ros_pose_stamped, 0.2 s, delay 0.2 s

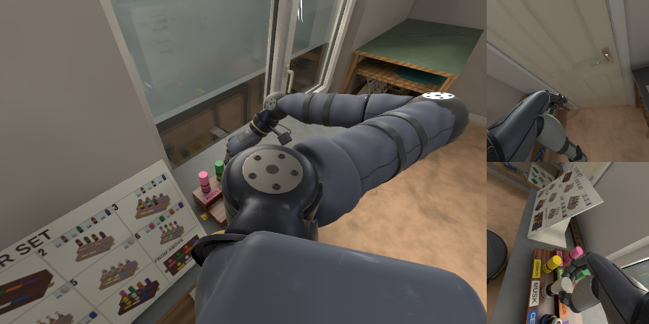R 175 -513 134, 0 0 -100, 87 49 0, 21, tips 15 28 124, 24 64 125, 5 62 125, -10 42 56, -22 41 51. L 440 320 475, 0 0 -100, -100 0 0, 96, tips 15 12 123, 21 -106 124, 4 -106 125, -13 -107 122, -28 -104 102. Base. Head -77 46. Camera 68 -78 626, 16 -68 -72, -97 -22 0
right_pose: {position: {x: 0.1748, y: -0.5128, z: 0.1342}, orientation: {x: 0.505, y: 0.863, z: -0.001, w: 0.001}}
right_gripper: {position: 0.0205}
right_thumb: {thumb_x: 0.0147, thumb_y: 0.0277, thumb_z: 0.1240}
right_index: {index_x: 0.0242, index_y: 0.0643, index_z: 0.1250}
right_middle: {middle_x: 0.0055, middle_y: 0.0620, middle_z: 0.1249}
right_ring: {ring_x: -0.0099, ring_y: 0.0424, ring_z: 0.0562}
right_little: {little_x: -0.0216, little_y: 0.0412, little_z: 0.0512}
left_pose: {position: {x: 0.4402, y: 0.3200, z: 0.4752}, orientation: {x: 0.707, y: -0.707, z: 0.000, w: 0.000}}
left_gripper: {position: 0.0960}
left_thumb: {thumb_x: 0.0151, thumb_y: 0.0120, thumb_z: 0.1231}
left_index: {index_x: 0.0211, index_y: -0.1057, index_z: 0.1242}
left_middle: {middle_x: 0.0040, middle_y: -0.1062, middle_z: 0.1253}
left_ring: {ring_x: -0.0125, ring_y: -0.1069, ring_z: 0.1215}
left_little: {little_x: -0.0281, little_y: -0.1044, little_z: 0.1022}
base: {forward: 0.0000, left: 0.0000, turn_left: 0.000}
head: {pan: -1.345, tilt: 0.804}

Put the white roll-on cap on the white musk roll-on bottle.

right_pose: {position: {x: 0.1744, y: -0.5124, z: 0.1064}, orientation: {x: 0.505, y: 0.863, z: -0.001, w: 0.002}}
right_gripper: {position: 0.0059}
right_thumb: {thumb_x: 0.0174, thumb_y: 0.0553, thumb_z: 0.1141}
right_index: {index_x: 0.0219, index_y: 0.0506, index_z: 0.1202}
right_middle: {middle_x: 0.0053, middle_y: 0.0492, middle_z: 0.1191}
right_ring: {ring_x: -0.0100, ring_y: 0.0427, ring_z: 0.0561}
right_little: {little_x: -0.0208, little_y: 0.0404, little_z: 0.0520}
left_pose: {position: {x: 0.4403, y: 0.3199, z: 0.4752}, orientation: {x: 0.707, y: -0.707, z: 0.000, w: 0.000}}
head: {pan: -1.344, tilt: 0.804}
